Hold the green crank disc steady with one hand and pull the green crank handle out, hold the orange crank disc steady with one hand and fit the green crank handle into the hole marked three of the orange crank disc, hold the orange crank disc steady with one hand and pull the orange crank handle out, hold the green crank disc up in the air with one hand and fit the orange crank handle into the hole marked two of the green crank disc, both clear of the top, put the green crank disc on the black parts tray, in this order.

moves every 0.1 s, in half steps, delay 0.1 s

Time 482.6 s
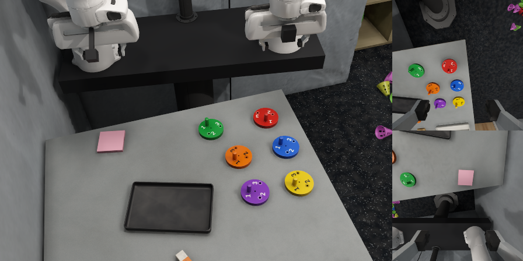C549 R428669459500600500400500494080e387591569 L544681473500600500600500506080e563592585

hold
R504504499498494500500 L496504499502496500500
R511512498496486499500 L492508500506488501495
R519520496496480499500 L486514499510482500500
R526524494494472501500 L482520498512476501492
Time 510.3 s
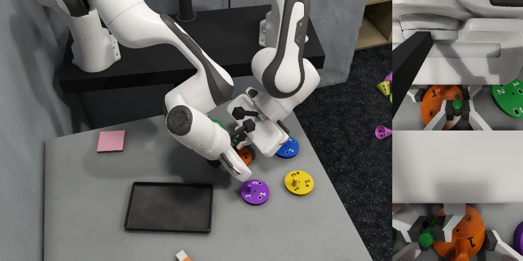C549 R510739426546586524547500412073e424640499 L509732433426555461453500588011e557612520

hold
L497504503
L499504506
L498506508
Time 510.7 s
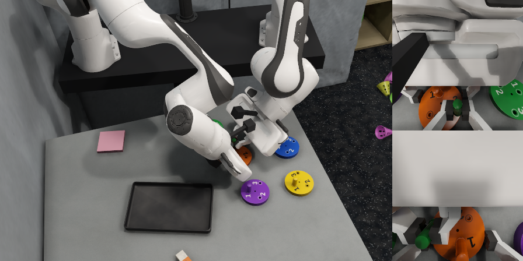C549 R510739426546586524547500412073e424640499 L508732434426554461453500588011e557612520

L501506506
L501506504
L503506505
L504506507
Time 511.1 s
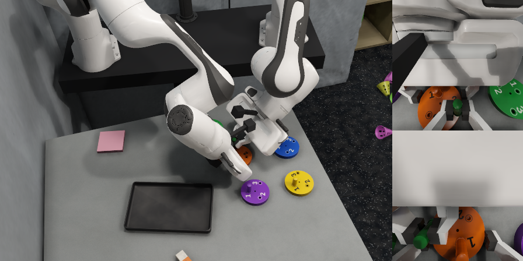C549 R510739427546586524547500412073e424640499 L508732434426554461453500588011e558612520

L506506508
L507506504
hold
L508508502
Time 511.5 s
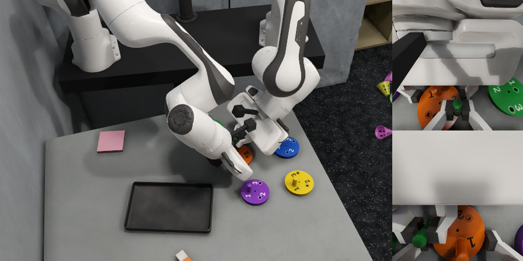C549 R511739427546585524547500412073e424640499 L509732435425554461454500589011e558611520

L510506500
L513506499
L513506497
L514506495
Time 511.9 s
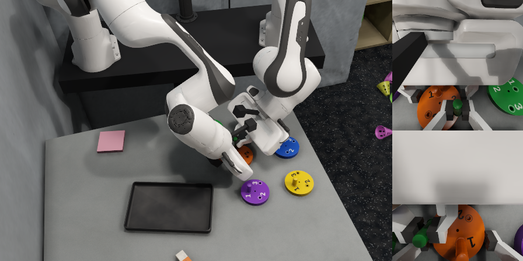C549 R511739427546585524546500411073e424640499 L509732434425554461454499589011e558611520

L514506493
L512506493
L510506494499500498500
L511506497499502498500
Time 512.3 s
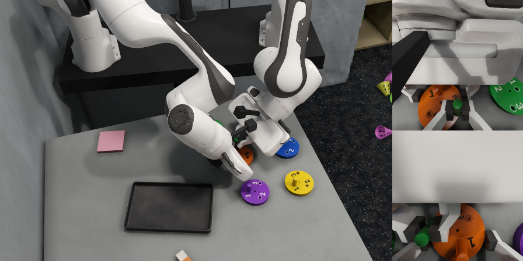C549 R511739426546585524546500411073e424641499 L510732434425554462454499589011e558612520

L509504496
L509504496500494498500
L505504495500490498500
hold
